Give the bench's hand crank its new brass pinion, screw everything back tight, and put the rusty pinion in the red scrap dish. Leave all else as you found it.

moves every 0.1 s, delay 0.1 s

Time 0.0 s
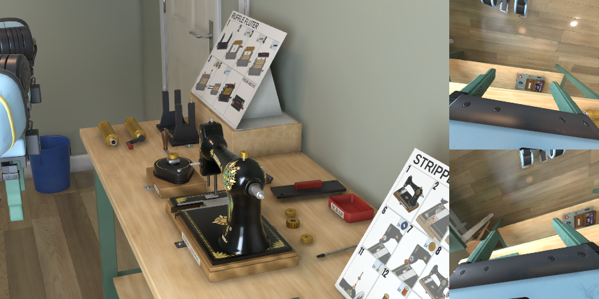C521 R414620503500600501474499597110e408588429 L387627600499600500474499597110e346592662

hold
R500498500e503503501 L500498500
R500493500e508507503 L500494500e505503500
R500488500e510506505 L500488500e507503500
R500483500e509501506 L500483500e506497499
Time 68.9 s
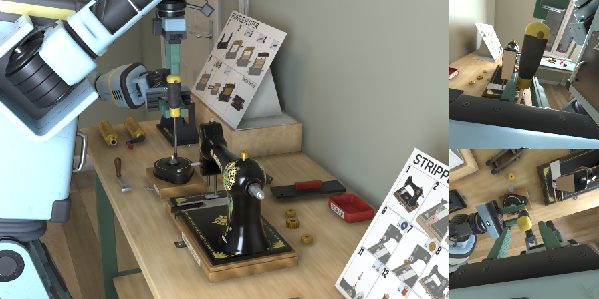C521 R468599636500600500525500403054e482525563 L470622634525506403403501475027e387627721

R499531500
R499528500
R500522500
R500512500
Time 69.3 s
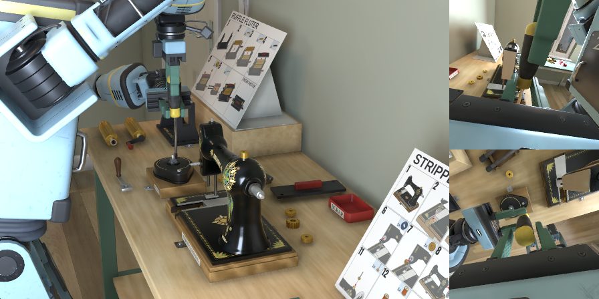C521 R468611636500600500525500403046e484530566 L470622634525506403403501475027e387627721

hold
hold
R500500500500500500460
R500500500500500500460
R500500500500500500461
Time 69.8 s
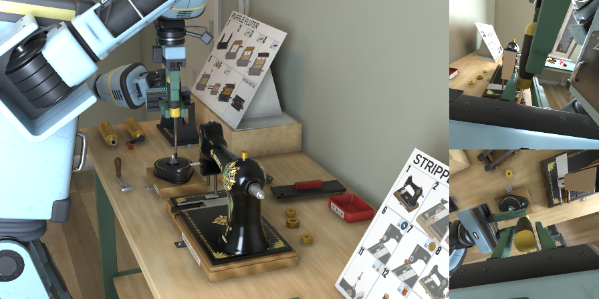C521 R468612636500600500525500403032e484530567 L470622634525506403403501475027e387627721

hold
hold
R500500500
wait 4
L500500500500500500522
hold
hold
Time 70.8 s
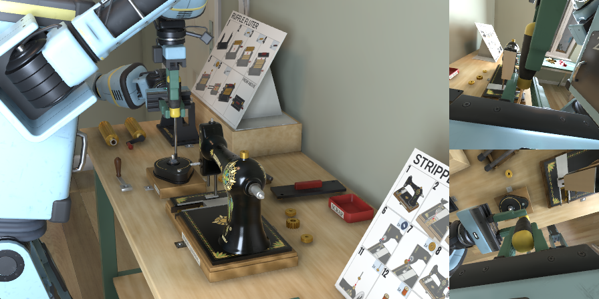C521 R468612636500600500525500403029e484530567 L470622634525506403403501475039e387627721

hold
R500500501500495500500 L499505504500500500496
R501501502499487500500 L499513511
R501502504498478500500 L498523519
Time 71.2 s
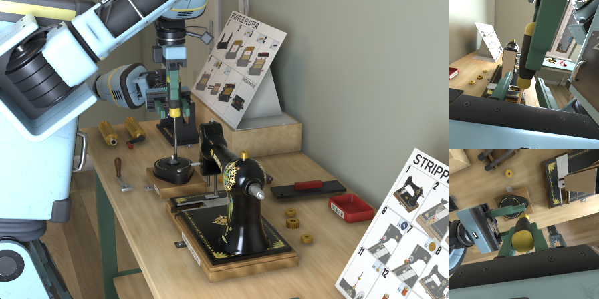C521 R468613637500600500531500405029e485531567 L469624635525506403403501475049e385627721

R501504507497469501500 L497532526500500501500
R501504508496463502500 L497532526
R501504507496462502500 L499524521
R501505507496461503500e500513513 L499515513
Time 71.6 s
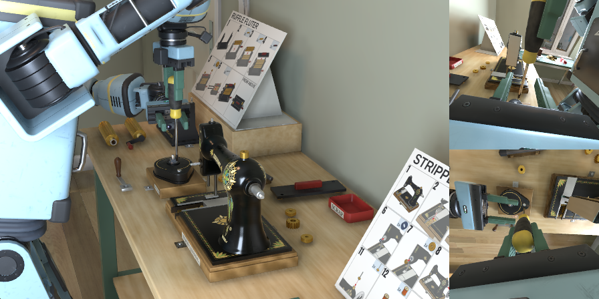C521 R469614640500600494572496430029e487538572 L468636646525506403403500475045e380629720

R501505507496461504500
R501504507496463504500 L500501500
R502504506496466504500
R501505505498473503500
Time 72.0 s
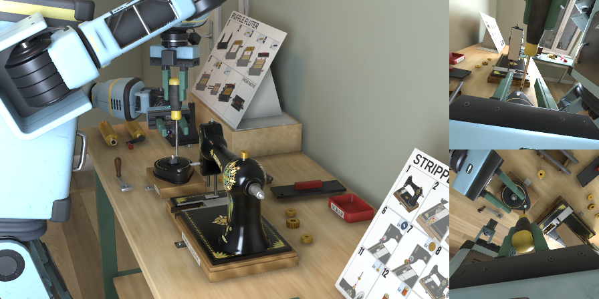C521 R469616642500599487598498481029e487545578 L468639648525507403403500475045e380629719

R500507503499484502500
R500506501499493501500
hold
hold
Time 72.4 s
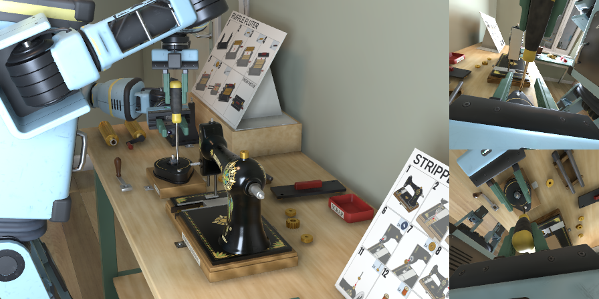C521 R470619644500599485600500503029e487547579 L468639648525507403403500475045e380629719

hold
R500500495
R500500491
hold
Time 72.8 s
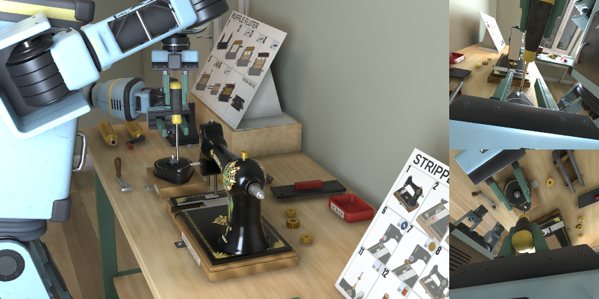C521 R470619642500599485600500502029e488547577 L468639648525507403403500475045e380629719

R500499498
hold
hold
R501500502
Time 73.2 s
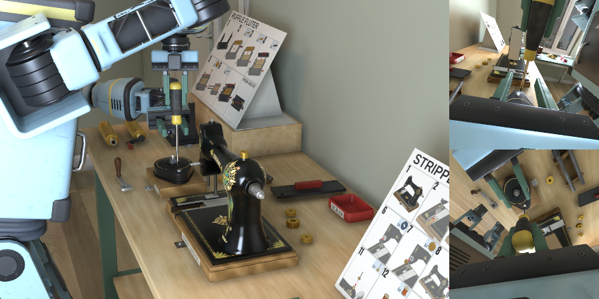C521 R470619641500599485600500502029e488546577 L468639648525507403403500475045e380629719

R502501503
R502501503
hold
hold
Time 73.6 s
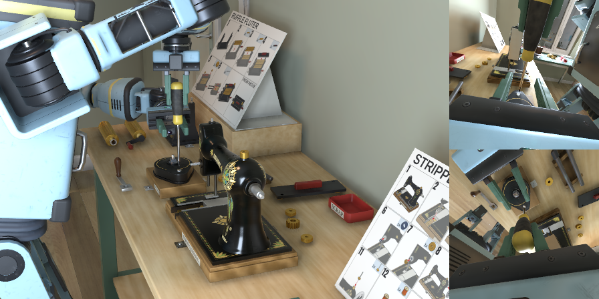C521 R471619642500599485600500502029e487547578 L468639648525507403403500475045e380629719

hold
R499501500
R498503500
R499504500
R500504500
hold
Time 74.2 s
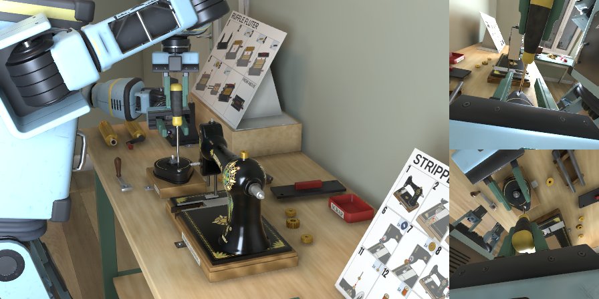C521 R470620642500599485600500502029e488548578 L468639648525507403403500475045e380629719

hold
R500500499
hold
hold
R500501500
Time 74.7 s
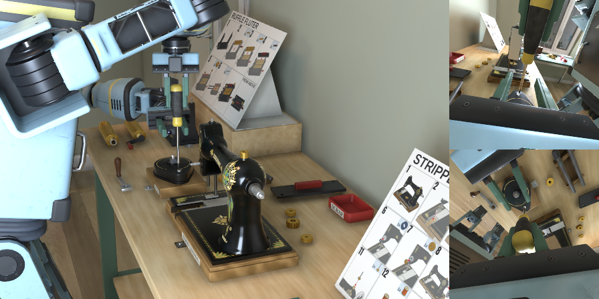C521 R470620642500599485600500502029e488548578 L468639648525507403403500475045e380629719

R502501500
R504501501
R505501501
R505501502500499499500
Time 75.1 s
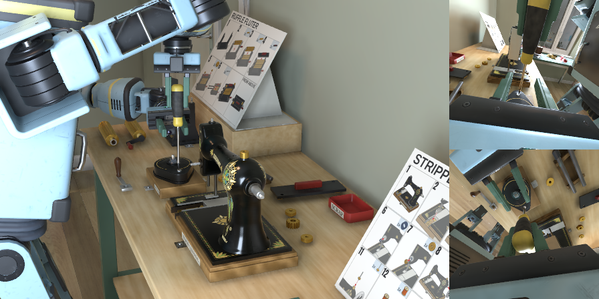C521 R471620642499599484600502502029e488548578 L468639648525507403403500475045e380629719

R503502501501494498500
R500502500501489498500
R499502497503488498500
R499502495504488499500
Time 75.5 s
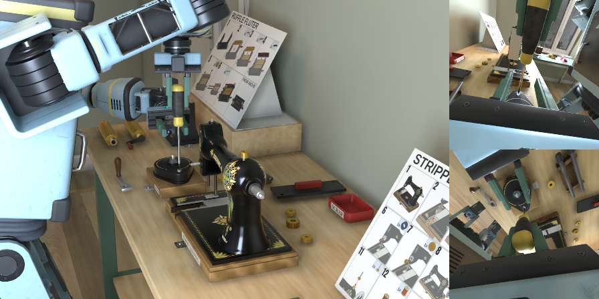C521 R470621642501599486599501515029e488549577 L468639648525507403403500475045e380629719

R499501492506489500500
R499501490507490501500
R500501489508492502500
R501502490507495503500
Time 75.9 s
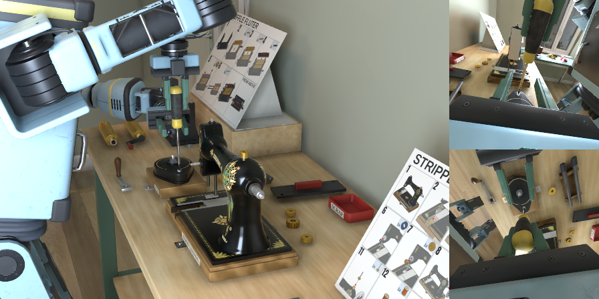C521 R470620638502600497595499530029e492548569 L468639648525507403403500475045e380629719

R500502494504497502500
hold
hold
hold
